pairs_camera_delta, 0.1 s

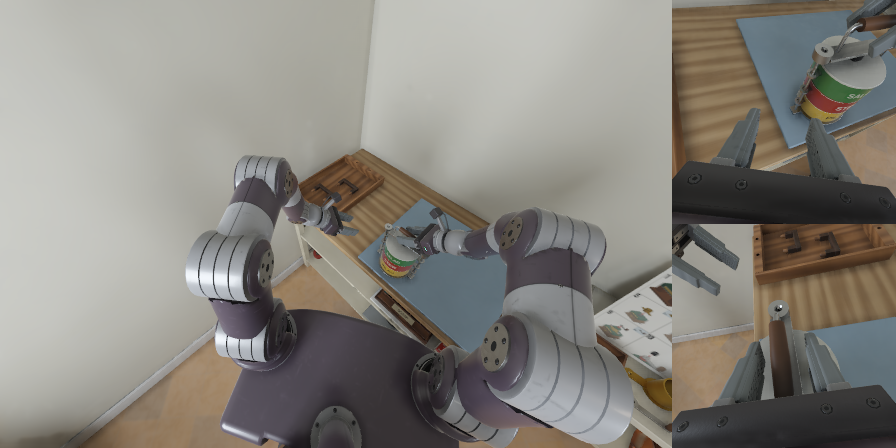R 238 39 765, -54 -7 84, 71 -56 42, 46. L 56 5 815, 77 19 61, 26 78 -57, 52. Base. Camera 1657, 0 -59 -81

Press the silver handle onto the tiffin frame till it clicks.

R: position x=+0 y=+1 z=+0 rotation rx=-0.1 ry=-0.1 rz=+0.0 | L: position x=+0 y=+0 z=+1 | base forward=+0 left=+0 turn_left=+0.0
